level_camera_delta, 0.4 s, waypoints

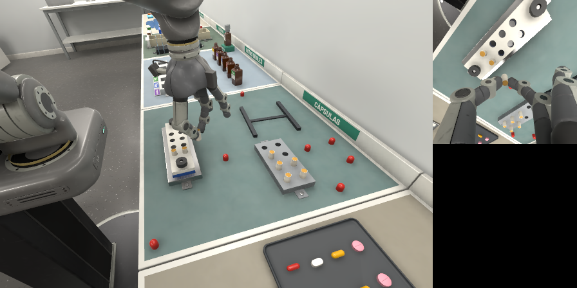R -67 307 422, 1 100 -1, 51 0 86, 7, tips 0 -16 175, 30 103 173, 0 14 178, -30 98 175. Base. Camera 407, -4 65 76, 100 6 0

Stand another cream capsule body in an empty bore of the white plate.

R431511507500500501493t500508497i500505497m500487495r500497501 B500500500
